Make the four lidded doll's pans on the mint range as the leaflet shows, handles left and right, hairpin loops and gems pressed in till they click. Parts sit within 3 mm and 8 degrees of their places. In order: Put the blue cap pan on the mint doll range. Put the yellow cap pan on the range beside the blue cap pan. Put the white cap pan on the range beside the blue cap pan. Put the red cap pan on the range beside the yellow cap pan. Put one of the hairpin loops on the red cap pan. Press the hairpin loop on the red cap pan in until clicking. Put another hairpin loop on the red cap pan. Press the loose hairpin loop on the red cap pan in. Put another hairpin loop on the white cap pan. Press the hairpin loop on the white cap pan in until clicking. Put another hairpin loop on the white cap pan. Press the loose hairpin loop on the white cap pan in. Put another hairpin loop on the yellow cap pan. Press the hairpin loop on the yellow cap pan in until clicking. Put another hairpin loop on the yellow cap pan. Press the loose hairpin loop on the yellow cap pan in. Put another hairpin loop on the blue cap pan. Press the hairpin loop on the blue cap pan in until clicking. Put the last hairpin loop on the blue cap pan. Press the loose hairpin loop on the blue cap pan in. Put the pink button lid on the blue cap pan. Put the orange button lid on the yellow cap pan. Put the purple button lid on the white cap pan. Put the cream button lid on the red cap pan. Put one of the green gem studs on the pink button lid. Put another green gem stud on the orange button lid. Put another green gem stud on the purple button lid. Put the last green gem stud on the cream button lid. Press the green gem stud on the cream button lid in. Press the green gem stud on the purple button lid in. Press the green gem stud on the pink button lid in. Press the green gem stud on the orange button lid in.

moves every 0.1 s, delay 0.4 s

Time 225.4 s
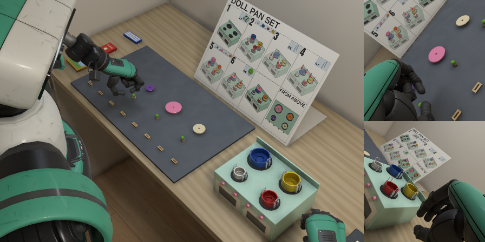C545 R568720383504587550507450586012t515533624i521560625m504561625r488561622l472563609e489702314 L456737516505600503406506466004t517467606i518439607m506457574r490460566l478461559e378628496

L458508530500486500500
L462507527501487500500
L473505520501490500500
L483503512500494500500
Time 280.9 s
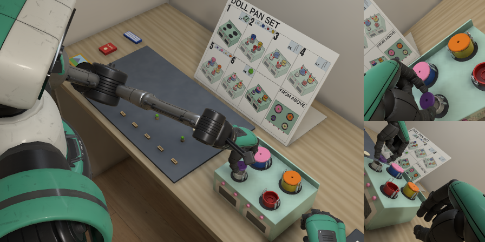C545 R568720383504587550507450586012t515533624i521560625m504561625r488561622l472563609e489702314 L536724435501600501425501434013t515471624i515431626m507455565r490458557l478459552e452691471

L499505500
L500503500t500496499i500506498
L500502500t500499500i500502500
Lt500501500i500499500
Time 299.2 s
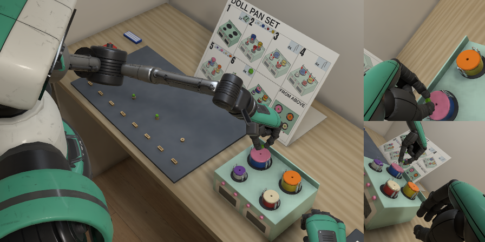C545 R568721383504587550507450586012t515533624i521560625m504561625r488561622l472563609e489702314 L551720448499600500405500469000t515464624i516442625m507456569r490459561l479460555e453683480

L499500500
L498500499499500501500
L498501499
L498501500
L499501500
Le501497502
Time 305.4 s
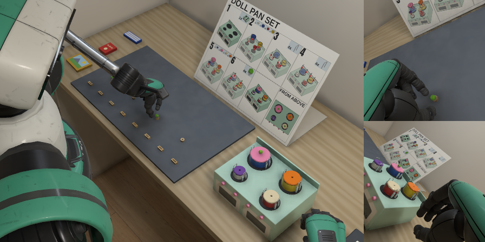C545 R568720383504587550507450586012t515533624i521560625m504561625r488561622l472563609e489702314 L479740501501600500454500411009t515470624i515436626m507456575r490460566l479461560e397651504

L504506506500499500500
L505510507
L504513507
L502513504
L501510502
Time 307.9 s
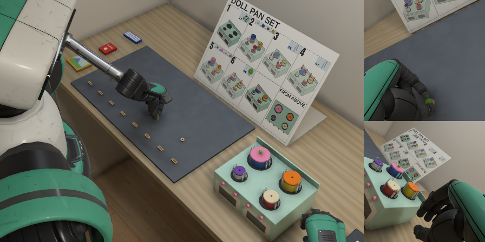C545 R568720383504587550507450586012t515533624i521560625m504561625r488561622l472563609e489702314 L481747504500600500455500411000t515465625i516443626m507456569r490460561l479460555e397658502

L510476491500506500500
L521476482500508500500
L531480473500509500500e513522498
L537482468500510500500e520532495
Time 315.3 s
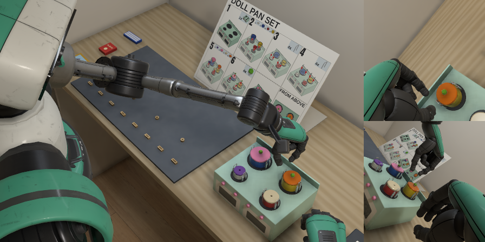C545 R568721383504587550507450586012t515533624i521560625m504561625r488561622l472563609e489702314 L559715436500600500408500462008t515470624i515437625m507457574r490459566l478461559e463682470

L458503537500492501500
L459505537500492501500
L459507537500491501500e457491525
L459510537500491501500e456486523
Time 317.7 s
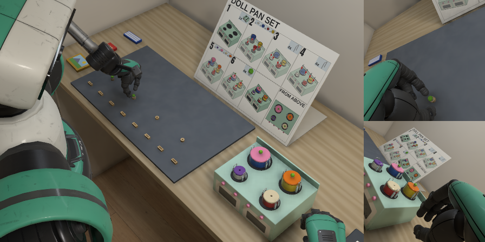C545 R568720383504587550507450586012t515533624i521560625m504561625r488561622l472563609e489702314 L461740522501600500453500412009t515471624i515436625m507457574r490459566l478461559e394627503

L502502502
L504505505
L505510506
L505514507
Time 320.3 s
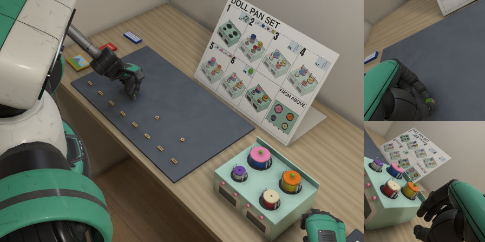C545 R568720383504587550507450586012t515533624i521560625m504561625r488561622l472563609e489702314 L462747526500600500454500411000t515464625i516443625m507457570r490459562l479461556e394635504

L501492500500501500500
L503485497500503500500
L507478492500505500500
L515479482500507500500
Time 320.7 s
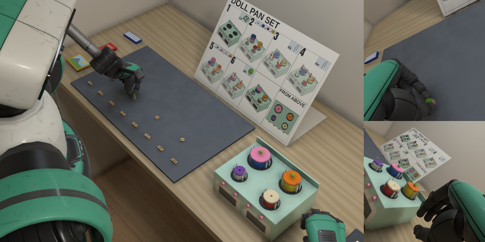C545 R568720383504587550507450586012t515533624i521560625m504561625r488561622l472563609e489702314 L462746526500600500454500411000t515464625i516442626m507457569r490458561l479460556e394633504

L523484472500508500500
L528487465500508500500
L532488462500509499500
L533488460500510499500
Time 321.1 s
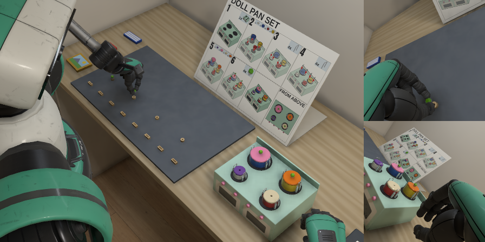C545 R568720383504587550507450586012t515533624i521560625m504561625r488561622l472563609e489702314 L464739524500600500450500414000t515464625i516442626m507457569r490458561l479460556e394628503

L533488460500510500500
L533487460500510500500
L533487460500509500500
L533487460500509500500
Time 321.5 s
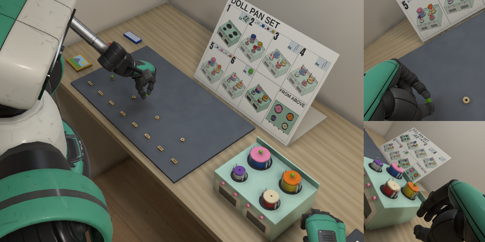C545 R568720383504587550507450586012t515533624i521560625m504561625r488561622l472563609e489702314 L476733509500600500439501421000t515464625i516442626m507457569r490458561l479460556e395635504

L533488459499510499500
L533488460500510499500
L533488460500509500500
L533487460500509500500e535539487
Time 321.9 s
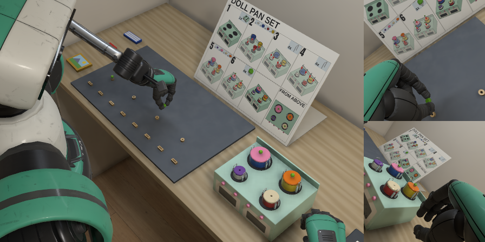C545 R568720383504587550507450586012t515533624i521560625m504561625r488561622l472563609e489702314 L489728493500600501429500429000t515464625i516442626m507457569r490458561l479460556e397648504

L533487460500510499500e538532485
L533488460500510499500e540528483
L533488459500509500500e542523482
L533490459500509500500
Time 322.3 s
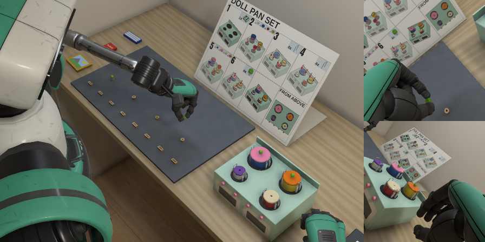C545 R568720383504587550507450586012t515533624i521560625m504561625r488561622l472563609e489702314 L503723476500600500420500440000t515464625i516442626m507457569r490458561l479460556e407669500

L533492459500510499500
L532496461500510499500
L530499463500509499500
L524507470500507499500
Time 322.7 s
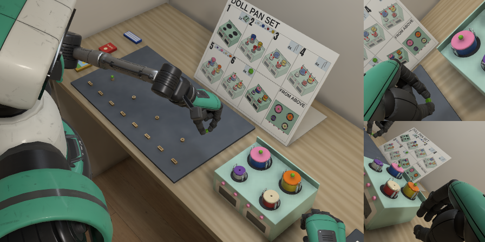C545 R568720383504587550507450586012t515533624i521560625m504561625r488561622l472563609e489701314 L519717456500600500411500454000t515464625i516442626m507457569r490458561l479460556e429684491

L518514478500505499500
L509516488
L503514496
L500509499499500500500
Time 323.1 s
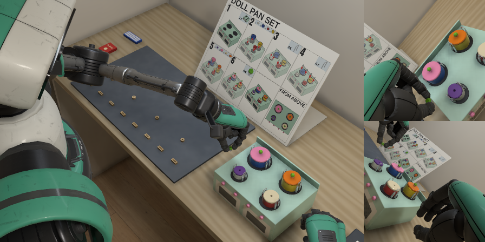C545 R568721383504587550507450586012t515533624i521560625m504561625r488561622l472563609e489702314 L531716442500600501406500465000t515464625i516442626m507457569r490458561l479460556e441687483

hold
hold
hold
L499500501
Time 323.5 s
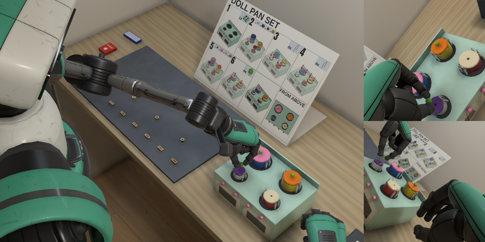C545 R568720383504587550507450586012t515533624i521560625m504561625r488561622l472563609e489702314 L537723435500600501405500470000t515464625i516442626m507457569r490458561l479460556e445690478

L498501501499500501500
L498502500
L499503500500500501500
L500504500
L500504500
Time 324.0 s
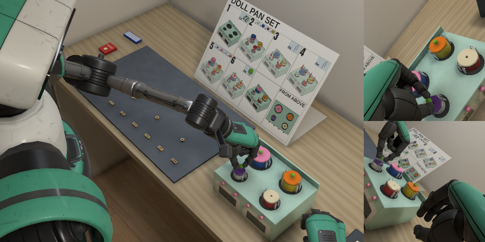C545 R568720383504587550507450586012t515533624i521560625m504561625r488561622l472563609e489702314 L536723435499600500405499470000t515464625i516442626m507457569r490458561l479460556e445690478

hold
hold
hold
Lt500497499i500502499
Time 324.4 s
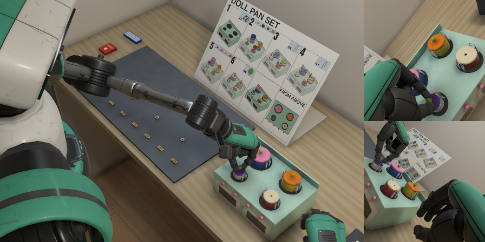C545 R568720383504587550507450586012t515533624i521560625m504561625r488561622l472563609e489702314 L536725435499600500405499470000t515464625i516442626m507457569r490458561l479460556e445690478

Lt501500500i500501500
Lt500501500i500499500
Lt500502500i500498500
Lt500502500i500497500
Lt500503500
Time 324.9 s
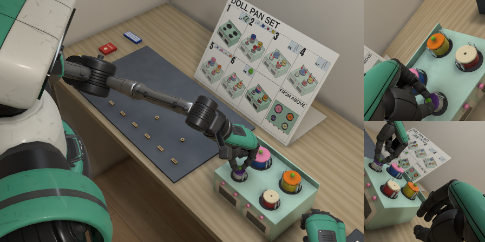C545 R568720383504587550507450586012t515533624i521560625m504561625r488561622l472563609e489702314 L536725435499600500405499470000t515464625i516442626m507457569r490458561l479460556e445690478

Lm500500502r500501502l500500501
Lr500500502l500500502
Lm500500502l500501502
Lm500500502r500500502l500500502
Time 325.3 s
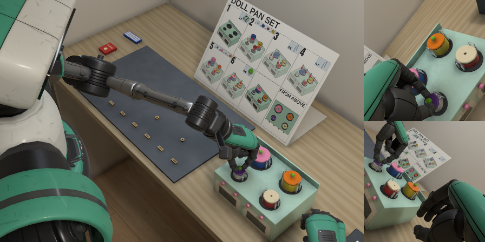C545 R568720383504587550507450586012t515533624i521560625m504561625r488561622l472563609e489702314 L536725435499600500405499470004t515467625i516439626m507457569r490458561l479460556e445690478

Lm499500502r500501503l500500502
L500499500m499500502
Lm500500502
hold
L500499500
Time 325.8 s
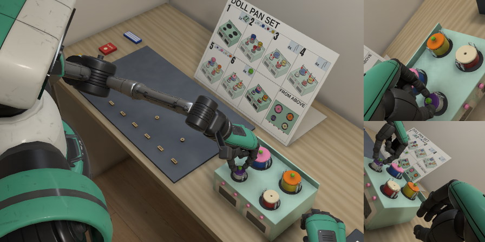C545 R568720383504587550507450586012t515533624i521560625m504561625r488561622l472563609e489702314 L536725435499600500405499470005t515468625i516439626m507457572r491459564l478461558e445690478

hold
L500498500
hold
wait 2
L500494500e503496503
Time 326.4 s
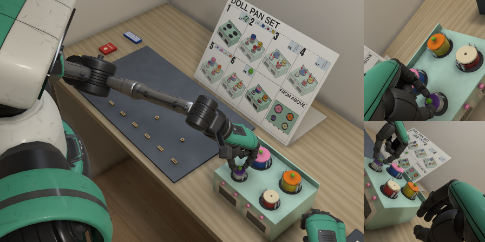C545 R568720383504587550507450586012t515533624i521560625m504561625r488561622l472563609e489702314 L536725436499600500405498470005t515468625i516439626m507457574r491460566l478461559e445690478

L499487501500499500500
L495482505500497500500
L489481512500496500500t500501500i499499500
L481488522500494500500t500502500i499498500
L473497531500493500500
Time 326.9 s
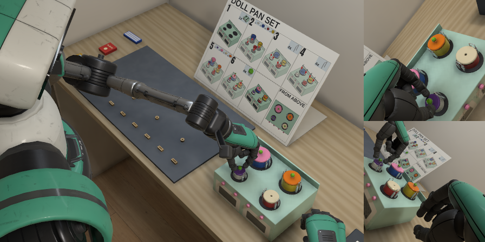C545 R568721383504587550507450586012t515533624i521560625m504561625r488561622l472563609e489702314 L536723436499600500405499469005t515468625i516439626m507457574r491460566l478461559e446689479

L468502538500493500500
L465504541500492501500
L464506542500492501500e456480525
L464508542500492500500e455474524
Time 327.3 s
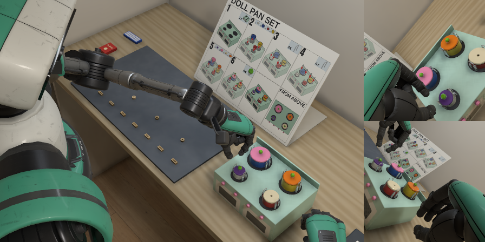C545 R568721383504587550507450586012t515533624i521560625m504561625r488561622l472563609e489702314 L531717441499600499407499464007t515469625i515438626m507457574r491460566l478461559e442688483

L464510542500492500500e455469521
L464511541500492501500e457464518
L464510542500491501500e461456516
L464510541500491500500e466447514
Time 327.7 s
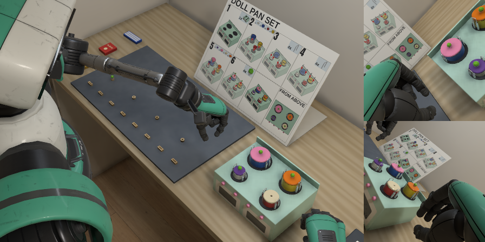C545 R568720383504587550507450586012t515533624i521560625m504561625r488561622l472563609e489702314 L517719458499600499412499453008t515470625i515437626m507457574r491460566l478461559e424682493

L464510541500492500500
L464510541500492501500
L464510542500492501500
L464510542500492500500
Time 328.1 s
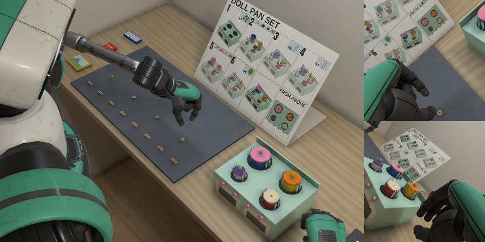C545 R568720383504587550507450586012t515533624i521560625m504561625r488561622l472563609e489702314 L501723476499600499418499443008t515470625i515437626m507457574r491460566l478461559e405666501

L464510541500492500500
L463510541501492501500
L463510541501492501500
L464510542500491500500
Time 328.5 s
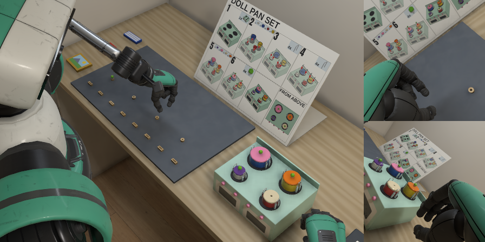C545 R568720383504587550507450586012t515533624i521560625m504561625r488561622l472563609e489702314 L486727494499600499426499433008t515470625i515437626m507457574r491460566l478461559e396640504

L464510542500491500500
L464510541500492500500
L464510541500492500500
L464510540501492501500
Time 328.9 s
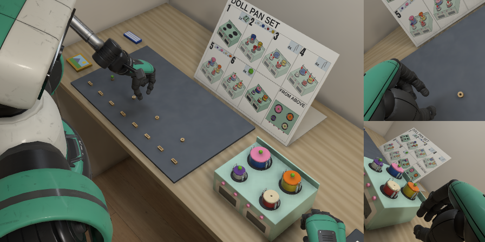C545 R568720383504587550507450586012t515533624i521560625m504561625r488561622l472563609e489702314 L470732511500600500434500425008t515470625i515437626m507457574r491460566l478461559e394623502

L466509538501492501500
L470508535500493500500
L477506526500495500500
L486504516501497500500
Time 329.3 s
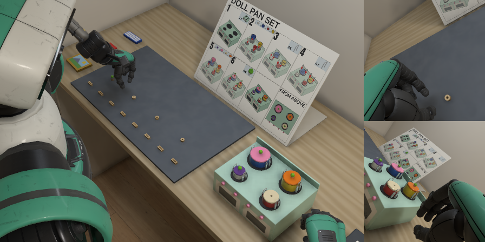C545 R568720383504587550507450586012t515533624i521560625m504561625r488561622l472563609e489702314 L453737532500600499445500416008t515470625i515437626m507457574r491460566l478461559e392620500

L494502507501498500500
hold
L500499500
hold
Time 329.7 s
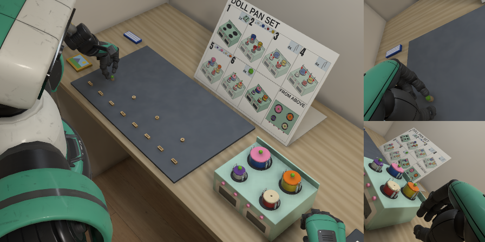C545 R568720383504587550507450586012t515533624i521560625m504561625r488561622l472563609e489702314 L442740544500600499453500412008t515470625i515437626m507457574r491460566l478461559e390621500

hold
hold
L502502503
L504506506
L505511508
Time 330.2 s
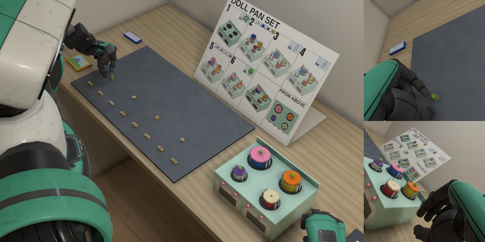C545 R568720383504587550507450586012t515533624i521560625m504561625r488561622l472563609e489702314 L440740546500600500454500411008t515470625i515437626m507457574r491460566l478461559e390622500

L504514507
L503512504
L501509501
L500505500
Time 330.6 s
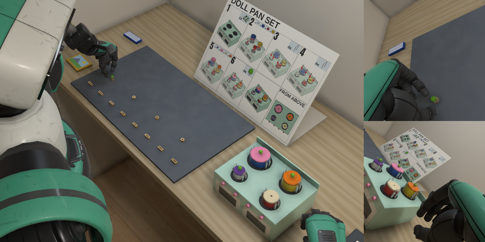C545 R568720383504587550507450586012t515533624i521560625m504561625r488561622l472563609e489702314 L441742548500600500454500411008t515470625i515437626m507457574r491460566l478461559e391623501

hold
hold
Lt500495500i501505500
Lt500493500i501507500
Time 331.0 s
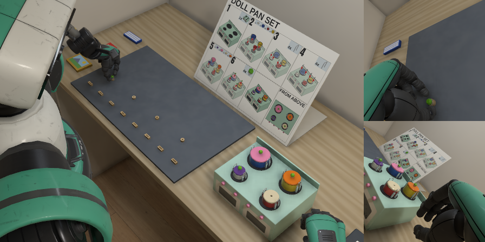C545 R568720383504587550507450586012t515533624i521560625m504561625r488561622l472563609e489702314 L442747550500600500454500411008t515470625i515437626m507457574r491460566l478461559e392629502

Lt500493500i501507500
Lt500494499i501507499
Lt500496498i500505498
Lt501494498i501506498m500500498r500500498l501500498
Lm500500497r500500497
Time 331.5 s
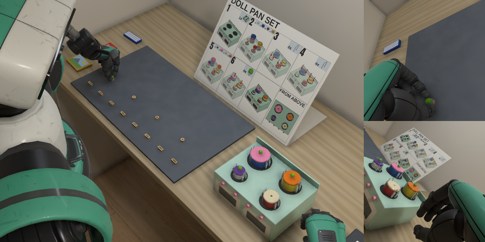C545 R568720383504587550507450586012t515533624i521560625m504561625r488561622l472563609e489702314 L442747550500600500454500411001t515465625i516442626m507457574r491460566l478461559e392629502

Lm500500497l501500497
Lm500500497r499500497
hold
Lm500500498r500499498l500499499
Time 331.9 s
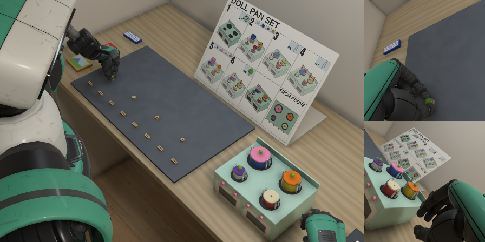C545 R568720383504587550507450586012t515533624i521560625m504561625r488561622l472563609e489702314 L442747550500600500454500411000t515465625i516443626m507457573r491460565l479461558e392629502

hold
L500497500
L500495500
L500493500
L501490499
L504483495500502500500
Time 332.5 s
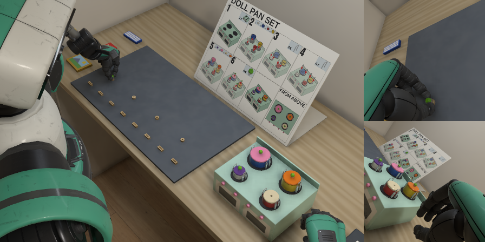C545 R568720383504587550507450586012t515533624i521560625m504561625r488561622l472563609e489702314 L442747550500600500454500411000t515464625i516443626m507457569r490459561l479460555e392629502

L508477490500504500500
L517480480500506500500
L525486470500506500500
L531490462500506500500e507492500
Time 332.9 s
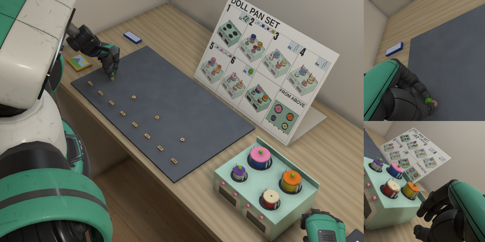C545 R568720383504587550507450586012t515533624i521560625m504561625r488561622l472563609e489702314 L443743549500600500454500411000t515464625i516443626m507457569r490459561l479460555e391627502

L534490459500507500500
L535490458499507500500
L535490458499507500500
L534490458500507500500
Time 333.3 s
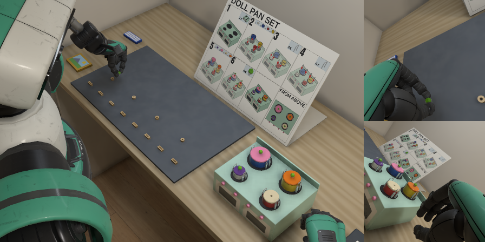C545 R568720383504587550507450586012t515533624i521560625m504561625r488561622l472563609e489702314 L451736539500600501447501415000t515464625i516443626m507457569r490459561l479460555e392620500

L535490458500507499500
L535490458500507499500
L535490458500507500500
L535490458499507500500
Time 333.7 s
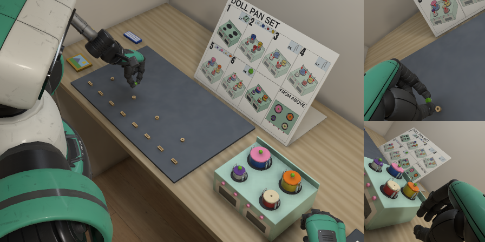C545 R568720383504587550507450586012t515533624i521560625m504561625r488561622l472563609e489702314 L466732521500600501438500421000t515464625i516443626m507457569r490459561l479460555e394619501

L535490458499507500500
L535489458500507499500
L535490458500507499500
L536490458500507499500
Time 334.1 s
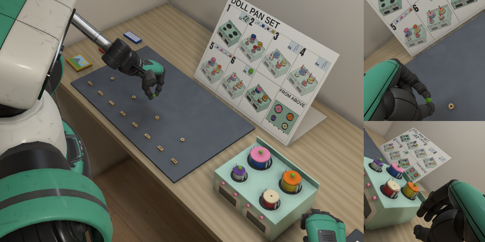C545 R568720383504587550507450586012t515533624i521560625m504561625r488561622l472563609e489702314 L481727502500600501430500428000t515464625i516443626m507457569r490459561l479460555e396629504

L536490458500507500500
L535490457500507500500
L535490456500507499500
L535490456500507499500
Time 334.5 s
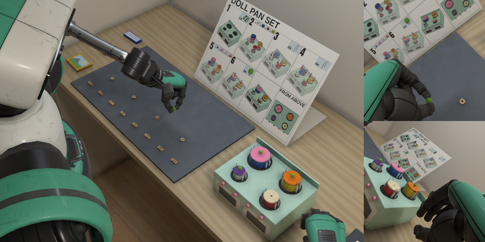C545 R568720383504587550507450586012t515533624i521560625m504561625r488561622l472563609e489702314 L496723484500600500423500436000t515464625i516443626m507457569r490459561l479460555e399655503

L535490457500507500500
L535492457500507500500
L535494457500507499500
L535496457500507499500
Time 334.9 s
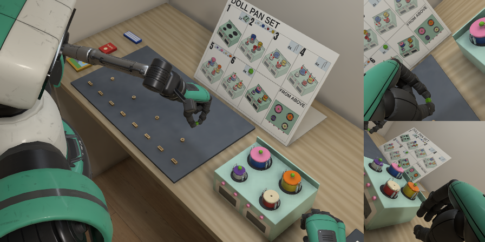C545 R568720383504587550507450586012t515533624i521560625m504561625r488561622l472563609e489702314 L511719466500600500417500444000t515464625i516443626m507457569r490459561l479460555e414679496

L535498457500507499500e542505473
L535499457500507499500e540501473
L534499457500507499500
L534499458500506499500
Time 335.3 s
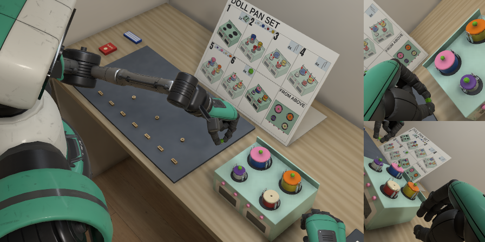C545 R568720383504587550507450586012t515533624i521560625m504561625r488561622l472563609e489702314 L528716445500600500411500454000t515464625i516443626m507457569r490459561l479460555e439690481

L532501460500506499500
L527506467499505499500
L520512475499504499500
L511515486
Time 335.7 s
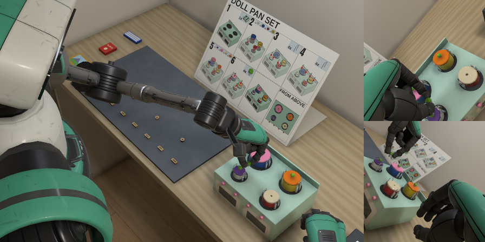C545 R568720383504587550507450586012t515533624i521560625m504561625r488561622l472563609e489702314 L544715426500600501407500464000t515464625i516443626m507457569r490459561l479460555e456690468

L504516496500501499500
L501511500
hold
hold
